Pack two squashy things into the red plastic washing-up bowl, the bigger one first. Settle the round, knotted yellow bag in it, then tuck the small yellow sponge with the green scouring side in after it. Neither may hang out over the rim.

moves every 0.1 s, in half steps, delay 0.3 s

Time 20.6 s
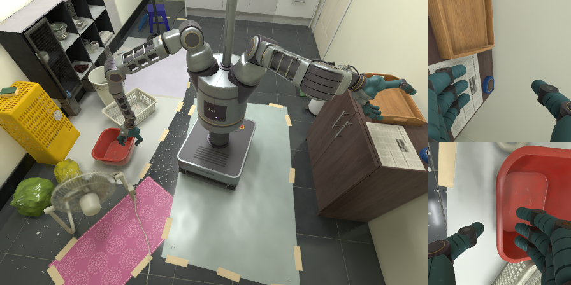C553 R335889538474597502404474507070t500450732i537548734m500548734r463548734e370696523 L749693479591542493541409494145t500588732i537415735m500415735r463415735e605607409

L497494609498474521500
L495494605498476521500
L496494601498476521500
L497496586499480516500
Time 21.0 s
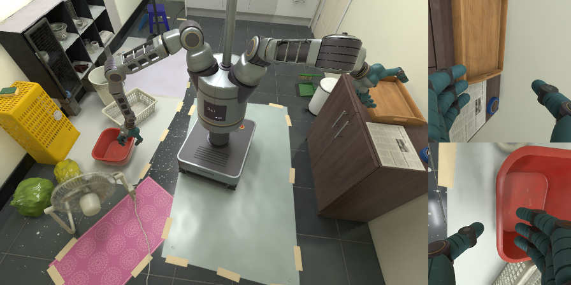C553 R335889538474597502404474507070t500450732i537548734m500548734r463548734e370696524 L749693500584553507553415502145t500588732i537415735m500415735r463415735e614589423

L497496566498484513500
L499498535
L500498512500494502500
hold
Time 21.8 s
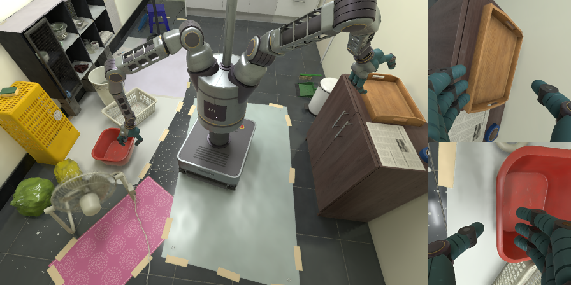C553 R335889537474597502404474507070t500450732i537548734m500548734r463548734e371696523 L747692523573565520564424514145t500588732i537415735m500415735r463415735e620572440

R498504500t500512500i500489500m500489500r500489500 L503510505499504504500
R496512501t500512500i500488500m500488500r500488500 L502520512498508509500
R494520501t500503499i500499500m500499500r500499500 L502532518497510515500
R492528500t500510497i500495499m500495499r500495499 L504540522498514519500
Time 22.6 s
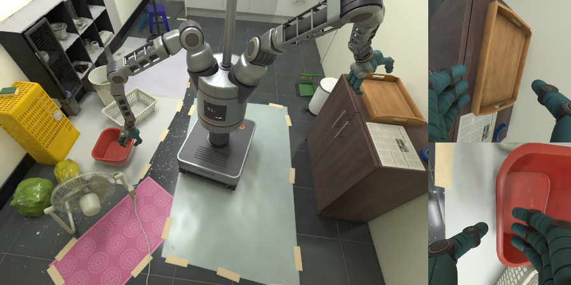C553 R333895537475597502404475507048t500462731i537538734m500538734r463538734e373704526 L748701526566574513573432508145t500588732i537415735m500415735r463415735e631566456

R487532498t500495502i500501501m500501501r500501501 L503554524495518524500e575566497
R488534500 L503562526495518525500e578570505
R490532500t500502502i500496501m500496501r500496501 L506562527496516523500e576566513
R490528502t500510501i500490500m500490500r500490500 L505560524497514517500e566562513
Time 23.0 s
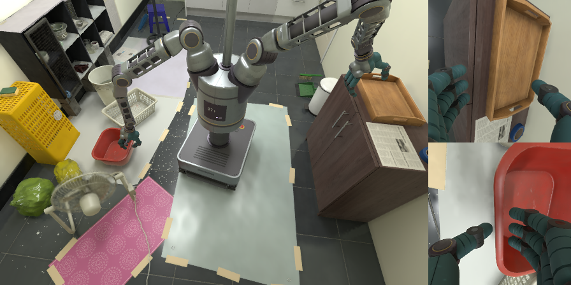C553 R330904538475597502404475508040t500467730i537535734m500535734r463535734e377712529 L748713530553585502585447498145t500588732i537415735m500415735r463415735e645574461

R494520501t500505500i500495500m500495500r500495500 L501558516498510511500
R498508500t500505500i500495500m500495500r500495500 L500556508
Rt500505500i500495500m500495500r500495500 L501550504500502502500
L500548500
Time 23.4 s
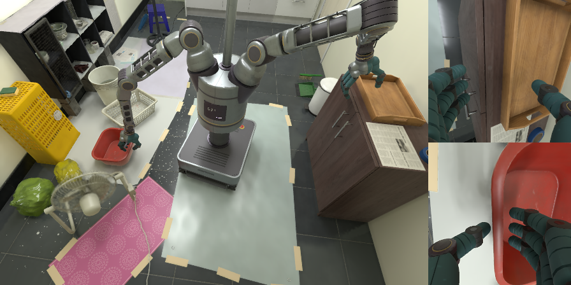C553 R328910538475597502404475508030t500470732i537528735m500528735r463528735e382721532 L749727535541591495591459490145t500588732i537415735m500415735r463415735e659587464

R500498500500502500500t500505500i500495500m500495500r500495500 L500544500
Rt500505500i500495500m500495500r500495500 L500534502
R500498500500500500500t500505500i500495500m500495500r500495500 L498522500
R500498500t500505500i500495500m500495500r500495500 L494508501
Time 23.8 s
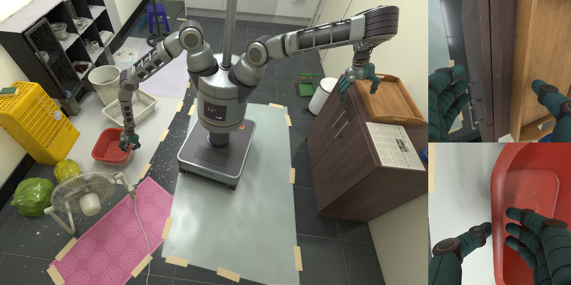C553 R328910538474597502404474509021t500475732i537524735m500524735r463524735e382721532 L749738535540592494591460489145t500588732i537415735m500415735r463415735e665595464

Rt500505500i500495500m500495500r500495500 L486500503
Rt500505500i500495500m500495500r500495500 L478498504
Rt500505500i500495500m500495500r500495500 L470498504
Rt500505500i500495500m500495500r500495500 L460498506
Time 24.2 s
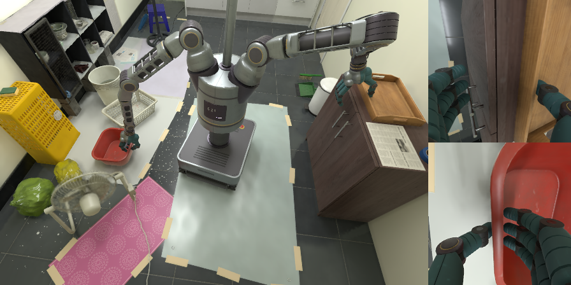C553 R328910538474597502404474509011t500479732i537519735m500519735r463519735e382721532 L748741535540592494591460489145t500588732i537415735m500415735r463415735e665597463

Rt500505500i500495500m500495500r500495500 L455498507t500496501
Rt500502499i500498499m500498499r500498499 L455498507t500495501e491490494
Rt500510495i500495497m500495497r500495497 L455498507
Rt500517491i500491495m500491495r500491495 L455498507500500500500t500494501
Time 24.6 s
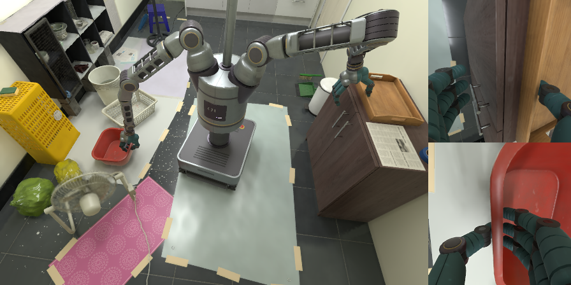C553 R328910538474597502404474508001t500484732i537513735m500514735r463514735e382721532 L742741536540592495591460489148t500591731i537415735m500415735r463415735e664594463

R504498499t500521489i500490495m500489495r500489495 L455498507t500494501
R512496498t500519491i500490496m500490496 L455498507t500494501
R527496493t500519491 L455498507t500494501
R545494489 L455500507t500494501
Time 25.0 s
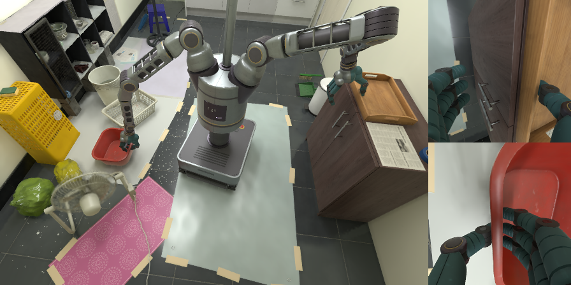C553 R328911538474597502404474508000t500487731i537512734m500512734r463512734e382721532 L731741537540591495591459489147t500590732i537415735m500415735r463415735e662592463

R560494484 L455500507
R571494478 L455500507t500494500
R564496483 L462500506
R535496491 L480500504
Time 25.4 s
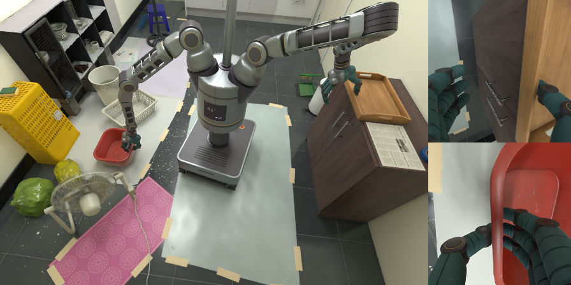C553 R335910536474596502404474509000t500487731i537512734m500512734r463512734e381719526 L723741538541591495591459489146t500589732i537415735m500415735r463415735e660589464

R508496498
L496500503
hold
Lt500498501
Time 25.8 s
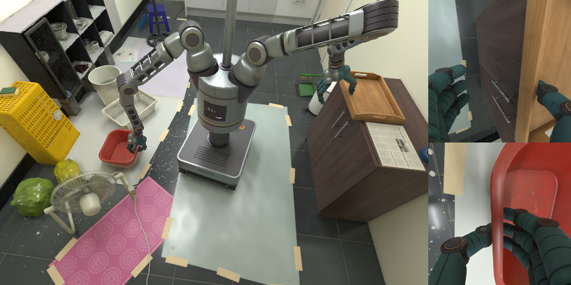C553 R345910533473596502404473509000t500487731i537512734m500512734r463512734e383718519 L718741539540591495591459489143t500586732i537415735m500415735r463415735e659588464

hold
R512496498500498500500 L495500503
R543494489 L478500504t500499500e499504494
R573494485 L464498505t500499500
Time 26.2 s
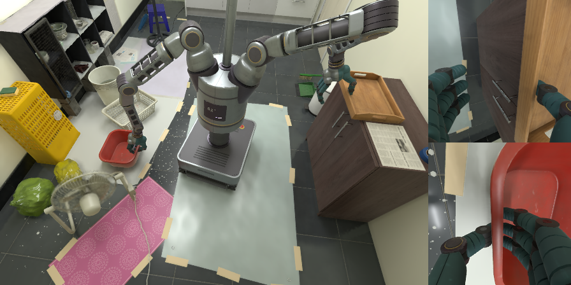C553 R345910533474597502404474509000t500487731i537512734m500512734r463512734e382718520 L717741539540591495591460489143t500586732i537415735m500415735r463415735e659588464

R586494489500502500500e518500447 L458498506
R584496500502504500500 L460498506
R580494513502506498500 L467498507
R579496519500508498500 L475498505t500497500
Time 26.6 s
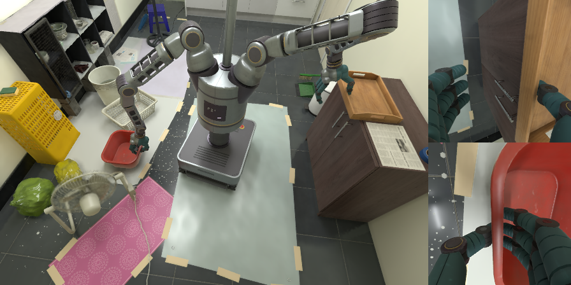C553 R355910530474596502404474508000t500487731i537512734m500512734r463512734e384717512 L712741539540592495591460489145t500588732i537415735m500415735r463415735e659587464

R580496525500510498500 L487498505
R581498529502512498500
R579496529502512500500
R579498529500512500500
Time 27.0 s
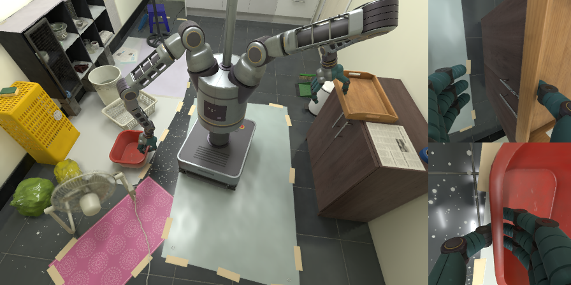C553 R374909534474596503404474514000t500487731i537511734m500512734r463513734e387718508 L706741540540592495591460489145t500588732i537415735m500415735r463415735e658586464

R580498531500512498500 Lt500498500
R578496531500510498500
R577496529500510498500
R575496530500512498500 Lt500499500
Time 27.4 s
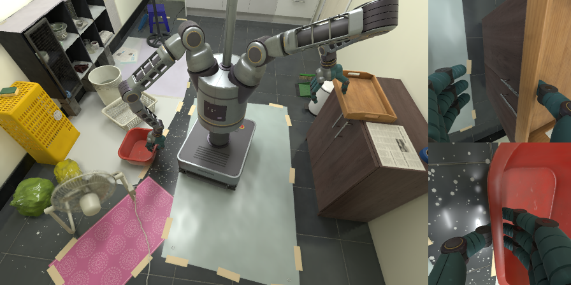C553 R391909540474596506406474521000t500487731i537510733m500512734r463514734e389722508 L706741540540592495591460489144t500587732i537415735m500415735r463415735e658586464

R573498536500514498500
R566496546500514498500i500493497r500487495e511524522 L498498502
R554496556500514498500e505522534
R546496566500514498500 Lt500501500
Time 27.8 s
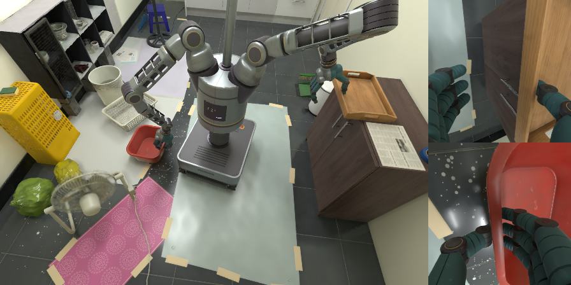C553 R407909546475597507408474528000t500487731i537510733m500512734r463514735e392726511 L706741540540592495591460489143t500587732i537415735m500415735r463415735e658586464

R538498576500514498500
R534496579499514496500i500495498r500485494
R533496581497516496500
R530496580498516498500
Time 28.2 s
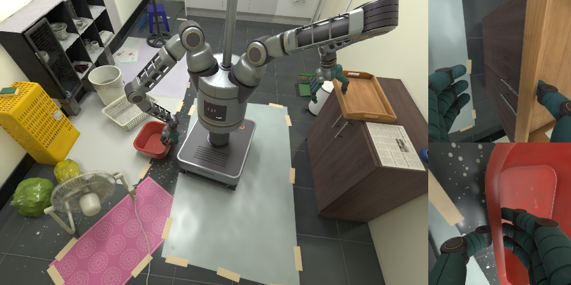C553 R417909560476597509410474536000t500487731i537509733m500512734r463515735e392731520 L706741540540592495591460489144t500587732i537415735m500415735r463415735e658586464

R533498581500516498500
R532498579500516498500 L500498500
R533496581499516496500
R535496581497516496500
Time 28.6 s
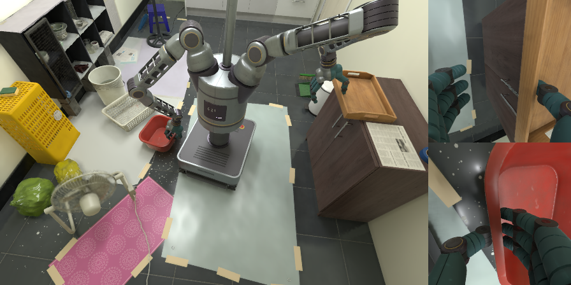C553 R423909575478597510414476544000t500487731i537510733m500512734r463514735e391734535 L706741540540592495591460489144t500587732i537415735m500415735r463415735e659586464

R533496581498516498500e509508574
R535496581500516498500e512508569
R532496577499516496500e510504571
R528496570499514496500
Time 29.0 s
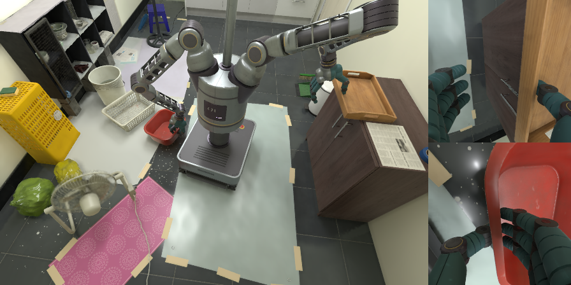C553 R431909592481597512418477553000t500487731i537510733m500512734r463514735e393736551 L706741540540592494591460489144t500587732i537415735m500415735r463415735e659586464

R522496559500512498500
R517496544500510498500
hold
R501496506
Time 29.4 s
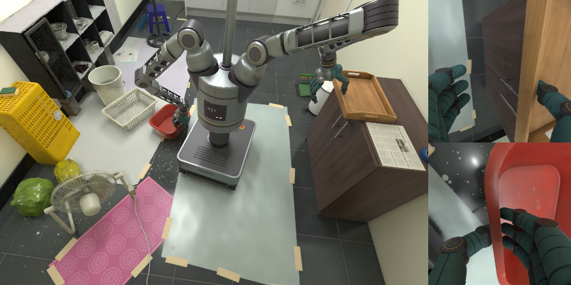C553 R437909608483598513423478561000t500487731i537510733m500512734r463514735e395737564 L706741540540592494591460489144t500587732i537415735m500415735r463415735e659586464

hold
R500498498498502498500
hold
hold
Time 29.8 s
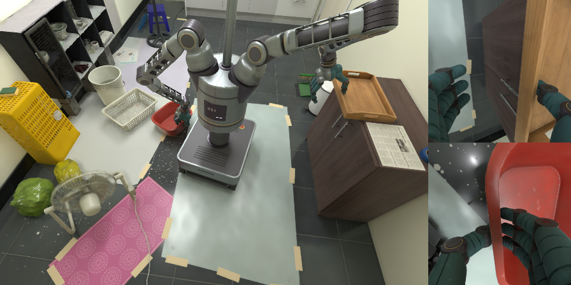C553 R439909613484598514425479563000t500487731i537510733m500512734r463514735e396737566 L706741540540592494591460489144t500587732i537415735m500415735r463415735e659586464

hold
hold
R498498498 L498496502
R497500496
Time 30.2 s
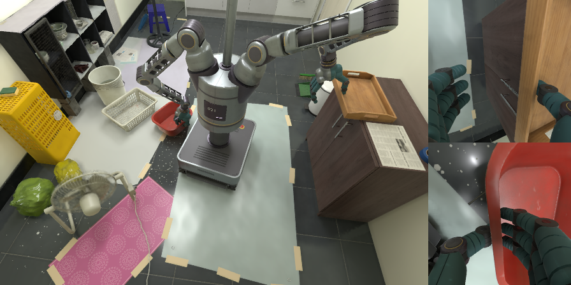C553 R439909612484598514425479563000t500487731i537510733m500512734r463514735e396737567 L706741540540592494591460489144t500587732i537415735m500415735r463415735e659586464

L498496502
hold
Lt500501500
hold
Rt500509496i500497499m500495498r500492497 L502498500499500496500t500494500i500505500m500505500r500505500
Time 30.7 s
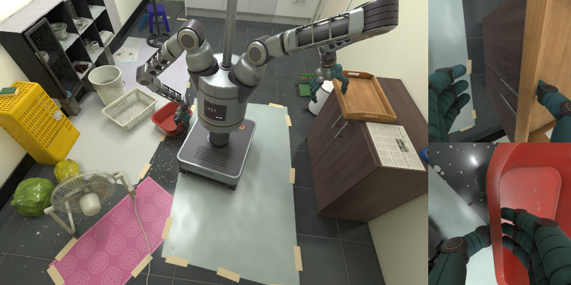C553 R439910612484598514425479563000t500487731i537511733m500512734r463514734e396737566 L706741541540592494591460489144t500587732i537415735m500415735r463415735e659586464

Rt500501500i500499500m500499500r500499500 L504498499500500492500t500489500i500510500m500510500r500510500
Rt500499500i500501500m500501500r500501500 L508498498499498486500t500488500i500511500m500511500r500511500
R498498500t500499500i500502500m500502500r500502500 L514496497498498480500t500503500i500511500m500511500r500511500
R498498500500500500500t500499499i500503499m500503499r500502499 L520496496496498472500i500511500m500512500r500512500
Rt500498499i500503500m500503500r500503500 L525496495497500464500t500500501i500502500m500502500r500502500
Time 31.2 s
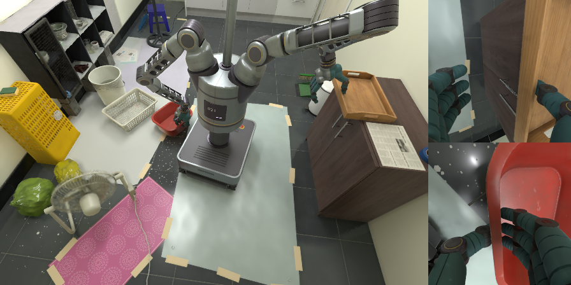C553 R439910612484598514425479563000t500484732i537511734m500513734r463515735e396737567 L707741540545589494589455489129t500581732i537423735m500423735r463423735e660588464

Rt500492499i500509500m500509500r500508500 L528498496496500460500t500485500i500505500m500505500r500505500
Rt500484500i500515501m500514501r500513500 L530498498496498460500t500495500i500502500m500502500r500502500
Rt500477500i500519501m500518501r500517500 L530498498496498460500t500493500i500508500m500509500r500509500
Rt500482501i500517501m500515501r500515500 L528498496496500460500t500493500i500512500m500512500r500512500
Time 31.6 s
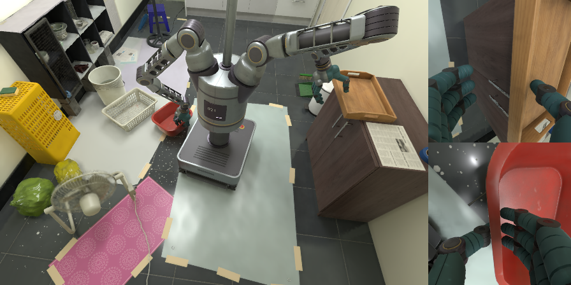C553 R439910612484598514426479563005t500482731i537514733m500516734r463517734e396737566 L712740539562578493578438491124t500584732i537431735m500431735r463431735e667599464

Rt500490500m500510500 L530498496494500458500t500489500i500512500m500512500r500512500
Rt500497500 L532500498494500458500t500489500i500512500m500512500r500512500
L532502498494502460500t500489500i500512500m500512500r500512500
L530502496496502460500t500488500i500512500m500512500r500512500
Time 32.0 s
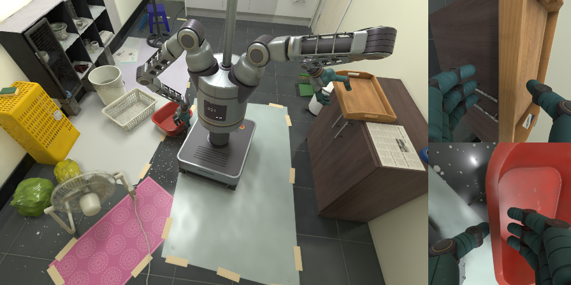C553 R439910612484598514426479563044t500461732i537534735m500534735r463534735e396737567 L720740538581558492557418494104t500573732i537440735m500440735r463440735e677619467

L530502496496502460500t500488500i500506500m500506500r500506500
L530502496494502460500t500488500i500505500m500505500r500505500e527592542
R500496500t500494500i500506500m500506500r500506500 L526502499495500466500t500487500i500508500m500508500r500508500e508602511
R502488500t500489500i500511500m500511500r500511500 L520502500496500472500t500487500i500513500m500513500r500513500e481624447
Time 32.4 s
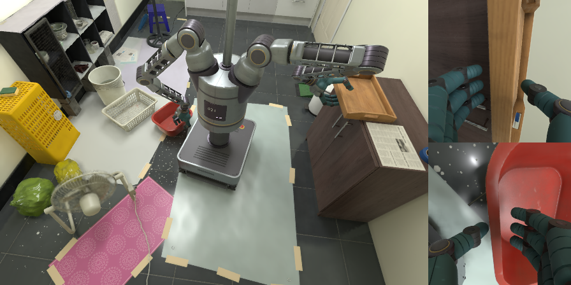C553 R439910612484598514426479563048t500460732i537537735m500537735r463537735e396737567 L728739537595528491528404497075t500558732i537454735m500455735r463455735e685640472

R504478497 L515500493498502480500t500494500i500506500m500506500r500506500e464622422
R505466495 L507498493t500493500i500506500m500506500r500506500e473568448
R507454495 Lt500493500i500506500m500506500r500506500e490518482
R509442496
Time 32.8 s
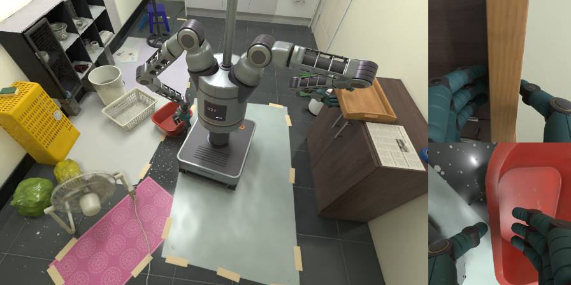C553 R439908612484598514426479563062t500454732i537544735m500544735r463544735e394736566 L733740537599510489510401499054t500546733i537463735m500464735r463464735e682663466

R509436492498498498500 L500498500t500493500i500506500m500506500r500506500
R500430488 Lt500493500i500506500m500506500r500506500
R490432482498502498500t500496500i500505500m500505500r500505500 L500498500t500494500i500506500m500506500r500506500
R478430474498504498500t500490500i500510500m500510500r500510500e460440484 Lt500494500i500506500m500506500r500506500
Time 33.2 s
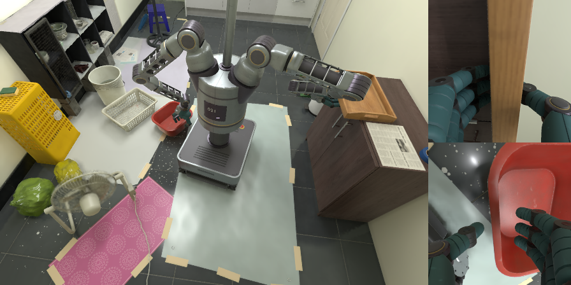C553 R441897610484598514426479563070t500450732i537547735m500548735r463548735e388730565 L734739537599507489507400499041t500539732i537469735m500470735r463470735e681666464

R473438475498504498500e464444481 Lt500494500i500506500m500506500r500506500
R481466485 Lt500494500i500506500m500506500r500506500
R493492495 Lt500494500i500506500m500506500r500506500
Lt500494500i500506500m500506500r500506500
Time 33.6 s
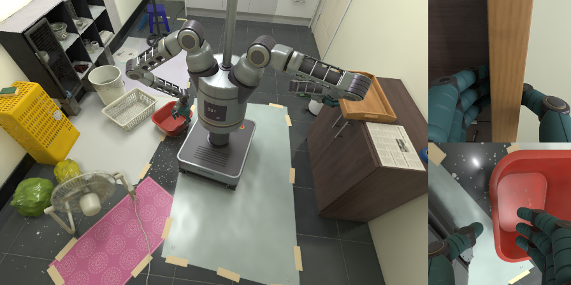C553 R438882606485598513426480564081t500445732i537553735m500554735r463554735e380718561 L734739537599507490507400499027t500532732i537476735m500476735r463476735e681665464

Lt500494499i500501499m500501499r500501499
Lt500494499
Lt500494500i500500499m500500499
R495492497 Lt500495500
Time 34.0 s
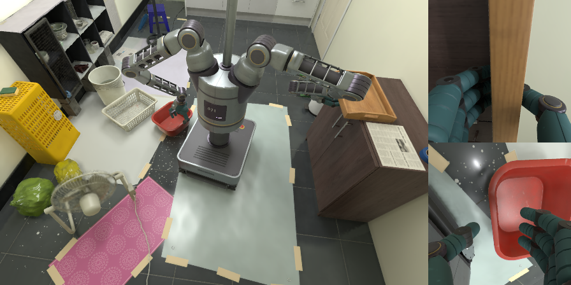C553 R437880605486598513426481565089t500440732i537557735m500557735r463557735e379717561 L734740537599507490507400499015t500525732i537481736m500481736r463481736e681666464

R473464479498502498500 Lt500495500
R449436461498506498500 Lt500495500
R438424453497506496500 Lt500495500
R439426451497506496500 Lt500495500
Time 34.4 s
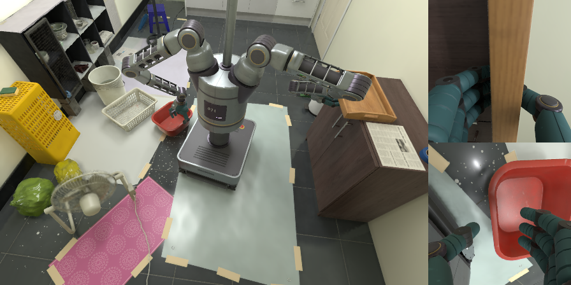C553 R435877603486598512427481566089t500440732i537557735m500557735r463557735e377714561 L734740537599507490507400499010t500519732i537480735m500480735r463480735e681665464

R439426451497506496500 Lt500497499i500503499m500503499r500502499
R440424453497508496500e463394469 Lt500491495i500507497m500507497r500507497
R437422451495508497500e468388472 Lt500484492i500511496m500512496r500511496
R437424451495506497500 Lt500481490i500512495m500513495r500512495
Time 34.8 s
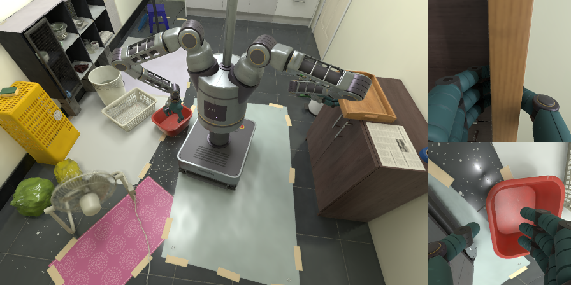C553 R422861593488599512430483569089t500440732i537557735m500557735r463557735e367693554 L734739537599507490507400499006t500514732i537480735m500480735r463480735e681665464

R437424451495506497500 Lt500482491i500512496r500512496
R439424451495506497500
R440422453497506496500
R439422451498506498500
